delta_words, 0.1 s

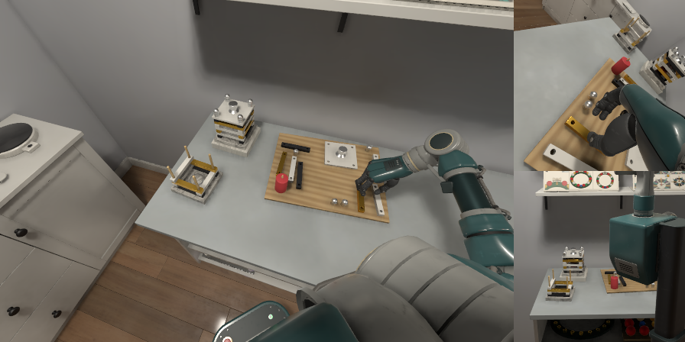R 357 583 347, 0 100 -1, -100 0 9, 27, tips 15 26 124, 24 68 125, 7 68 125, -9 41 66, -22 39 59. Base. Head -26 54. Camera 674, 0 81 59, 100 0 0

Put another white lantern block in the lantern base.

R right 50 down 13 near 13 tipnear 1 ccw 1 open 1t500500500i500500500m500500499r500500500l500500500 B500500500
